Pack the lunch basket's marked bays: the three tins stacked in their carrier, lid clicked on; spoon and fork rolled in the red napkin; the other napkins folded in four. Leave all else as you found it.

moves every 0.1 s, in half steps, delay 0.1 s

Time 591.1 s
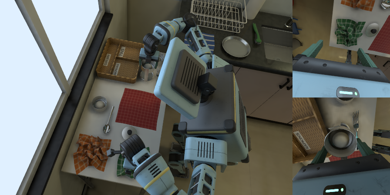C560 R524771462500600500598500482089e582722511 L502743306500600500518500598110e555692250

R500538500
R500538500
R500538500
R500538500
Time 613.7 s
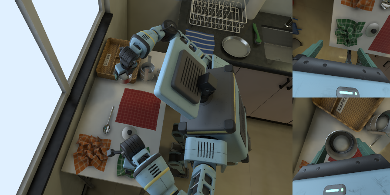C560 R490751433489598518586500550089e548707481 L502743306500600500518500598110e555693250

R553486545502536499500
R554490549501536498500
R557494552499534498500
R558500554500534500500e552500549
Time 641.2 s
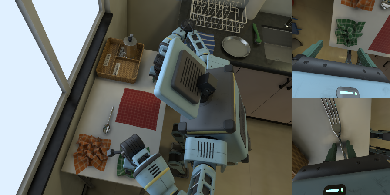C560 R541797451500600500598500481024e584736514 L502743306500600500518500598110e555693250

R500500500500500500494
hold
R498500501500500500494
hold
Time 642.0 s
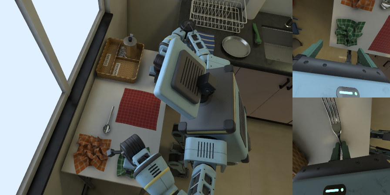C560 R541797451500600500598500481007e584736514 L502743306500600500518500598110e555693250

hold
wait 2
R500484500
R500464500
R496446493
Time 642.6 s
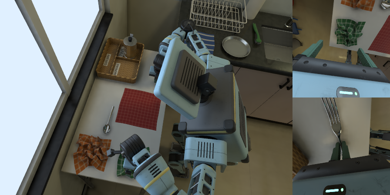C560 R541794451500600500598500481007e584735514 L502743306500600500518500598110e555693250

R488440481
R472458462
R461482447e427476465
R455494438e421476459
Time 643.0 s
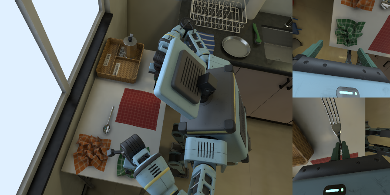C560 R537784445500600500598500481007e575730510 L502743306500600500518500598110e555693250

R456498438
R457500440
R457500440
R455498438
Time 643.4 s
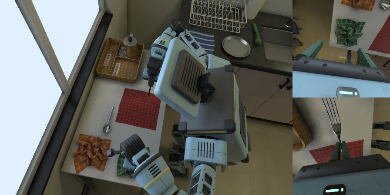C560 R527784432500600500598500481007e559727499 L502743306500600500518500598110e555692250

R455498438
R456500438
R457500440e449492440
R457500440e453492441
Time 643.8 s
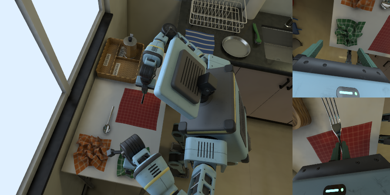C560 R517784419501600500598499481007e547726487 L502743306500600500518500598110e555693250

R457498440e456492438
R455500438
R458506442
R465524454
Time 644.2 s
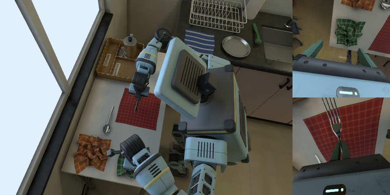C560 R508784405501600500598499481007e538726474 L502743306500600500518500598110e555693250

R476546469
R489548484
R496538495
R500522500
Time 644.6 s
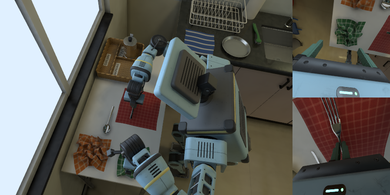C560 R504792400500600500598500481007e534731469 L502743306500600500518500598110e555693250

R500510500
R500506500
R500508500
R501508502
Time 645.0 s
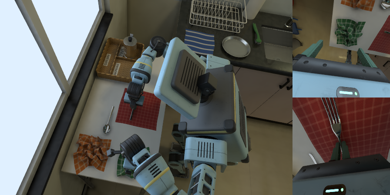C560 R504795400500600500598500481007e534732469 L502743306500600500518500598110e555693250

hold
R500502500
hold
hold
hold
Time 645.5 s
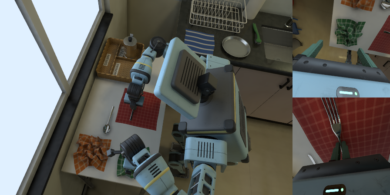C560 R504796400500600500598500481007e534732470 L502743306500600500518500598110e555693250

R500500500
R500502500500500500515
hold
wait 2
R500498500500500500504
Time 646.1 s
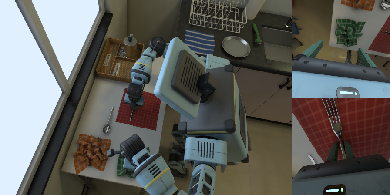C560 R504796400500600500598500481022e534732470 L502743306500600500518500598110e555693250

R500490500
R500480500500500500504
R500476500
R500478500
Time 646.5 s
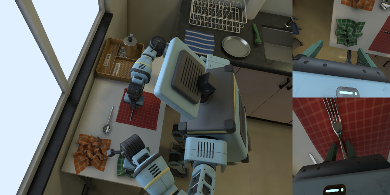C560 R504794400500600500598500481030e535731470 L502743306500600500518500598110e555693250

R500486500
R500494500
hold
hold
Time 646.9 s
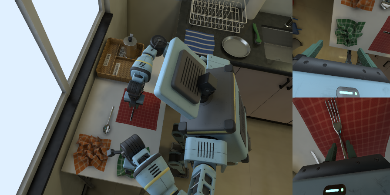C560 R504791400500600500598500481030e535730470 L502743306500600500518500598110e555693250

R500480500
R495460497
R474458483
R450468467500500500503
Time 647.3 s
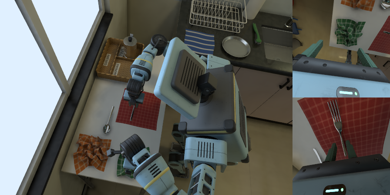C560 R501785398500600500598500481030e534727468 L502743306500600500518500598110e555693250

R433482457
R428494453500500500503
R427502451
R425502451
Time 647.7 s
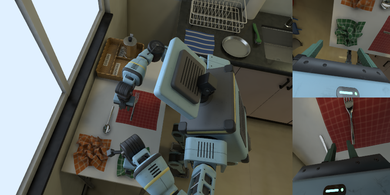C560 R486783389501600500598499481034e529727452 L502743306500600500518500598110e555693250

R425502451
R428506453
R436526459501500502503
R449546469
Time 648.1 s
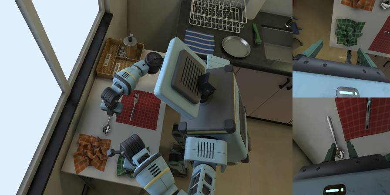C560 R471785379501600500598499481037e527731431 L502743306500600500518500598110e555693250

R472552483
R490544495
R498528501
R500512500
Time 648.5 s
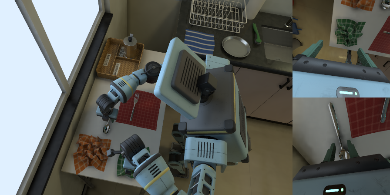C560 R467794377500600500598500481037e527736425 L502743306500600500518500598110e555693250

R500508500
R500508500
R498508501
R500506500
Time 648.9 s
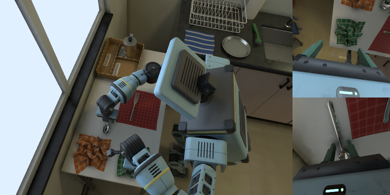C560 R467795377500600500598500481037e527737425 L502743306500600500518500598110e555693250

hold
R500500500
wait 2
R500500500500500500494
R498500501
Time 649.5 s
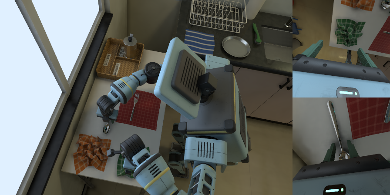C560 R467796377500600500598500481036e527737425 L502743306500600500518500598110e555693250

R498500501500500500494
hold
R500500500500500500494
hold
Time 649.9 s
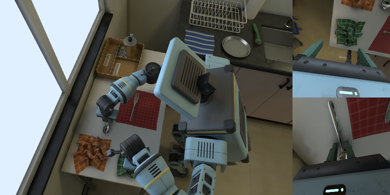C560 R467796377500600500598500480019e527737425 L502743306500600500518500598110e555693250

R500500500500500500494
hold
R500500500500500500496
hold
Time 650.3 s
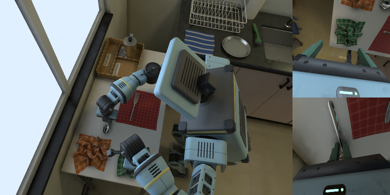C560 R467796377500600500598500480007e527737425 L502743306500600500518500598110e555693250

R500500500500500500497
hold
hold
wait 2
R500484500500500500504
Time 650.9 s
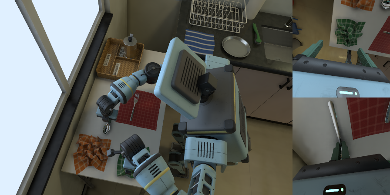C560 R467796377500600500598500480006e527737425 L502743306500600500518500598110e555693250

R502466499
R507450502
R513444509
R531454520502500499500
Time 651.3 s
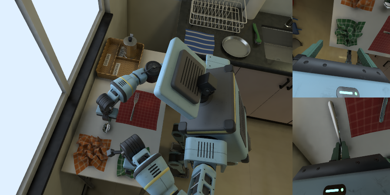C560 R468788377500600500598500481006e527732428 L502743306500600500518500598110e555693250

R548474529504500499500e502468568
R557490537503500497500
R558496539503500497500
R559500537504500499500
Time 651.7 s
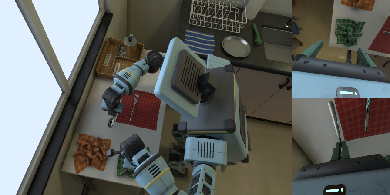C560 R478783384500600502598500481006e528727443 L502743306500600500518500598110e555693250

R559498537504500499500
R559498537505500496500
R559498537
R559500537504500499500
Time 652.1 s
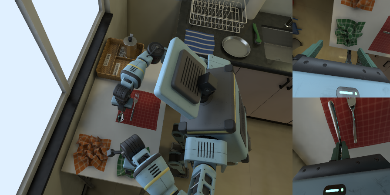C560 R491782391501600506598500481006e530725456 L502743306500600500518500598110e555693250

R556502535504500499500
R546520530504500499500
R533538521
R518542511
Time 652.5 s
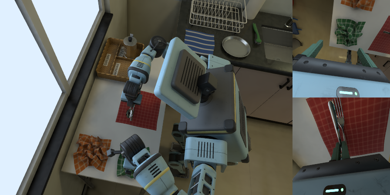C560 R502785398501600508598500481006e533726464 L502743306500600500518500598110e555693250

R506534505502500499500
R500518500
R499506498
hold
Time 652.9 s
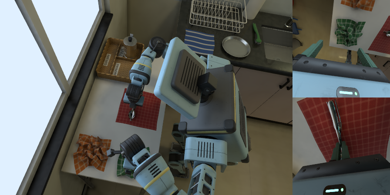C560 R503791399502600509598500481006e533728465 L502743306500600500518500598110e555692250

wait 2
R500502500
R500504500
R500508500
R500510500
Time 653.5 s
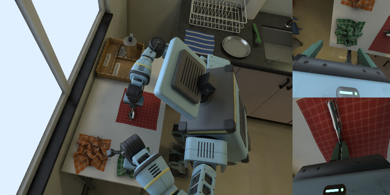C560 R503791399502600509598500481006e533729464 L502743306500600500518500598110e555692250

R500510500
R500506500
hold
hold
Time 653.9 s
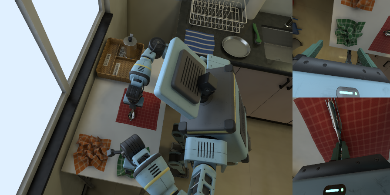C560 R503793399501600509598500481006e533729465 L502743306500600500518500598110e555692250

hold
R500502500500500500514
hold
R500500500
hold
